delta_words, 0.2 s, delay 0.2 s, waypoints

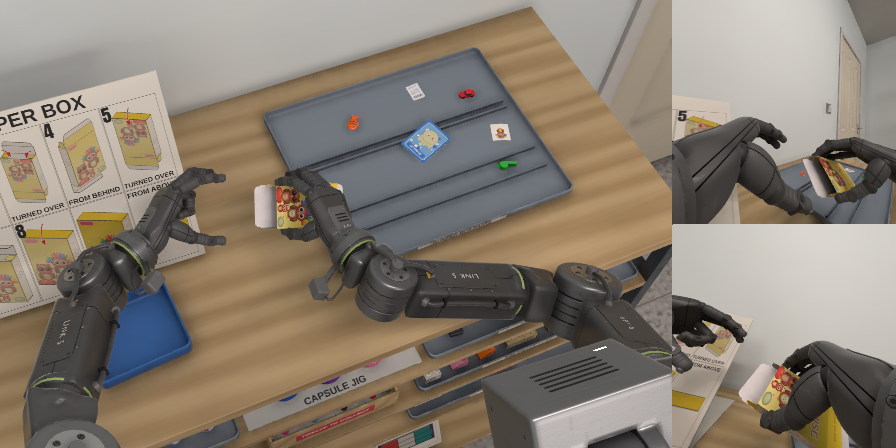R -36 1038 676, -68 59 45, -8 -66 75, 56, tips 12 5 104, 18 74 106, 3 74 105, -11 73 102, -23 75 92. L -128 1005 648, 81 47 35, 6 52 -85, 72, tips 13 3 105, 20 -81 105, 5 -81 105, -8 -34 56, -18 -33 50. Base. Camera 1182, 3 85 53, 100 -3 0

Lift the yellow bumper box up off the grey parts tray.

R left 3 near 2 cw 2 tipleft 1 close 14t500521497i499487500m500494499r500497500l500500500 L right 27 down 11 away 8 tipaway 0 close 1t500499501i500499500r500500500l501500500 B500500500
